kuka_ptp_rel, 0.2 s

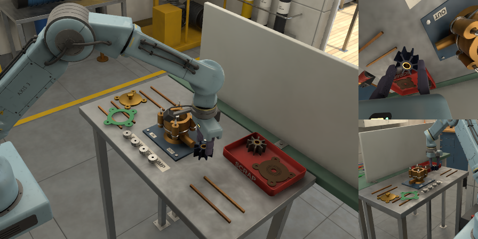R joints 29 38 0 82 -20 71 -30, 568 -282 89, 0 0 -100, 31 95 0, 47. Torso joints 479. Base. Camera 31 -811 717, 52 61 -60, 78 -63 4

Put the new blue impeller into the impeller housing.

PTP_REL {A1 -0.36, A2 -2.32, A3 -0.22, A4 -3.38, A5 -2.31, A6 7.04, A7 -2.77}
GRIP(46.3)
